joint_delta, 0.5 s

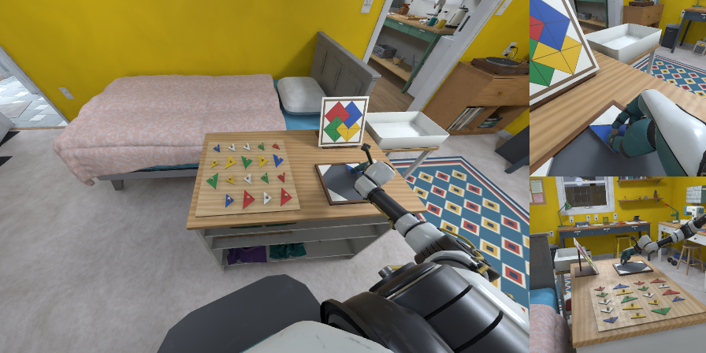R joints -4 55 78 12 -40 111, 454 -670 37, 58 5 -81, 12 -99 2, 2, tips 16 34 125, 16 58 126, 6 44 72, -10 40 64, -21 39 58. Torso joints 300. Base. Camera 99 -37 636, 59 -27 -76, -39 -92 2

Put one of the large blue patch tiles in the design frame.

R511491488500504487505t500495500i499504500m500500501r500500500l500500500 B500500500
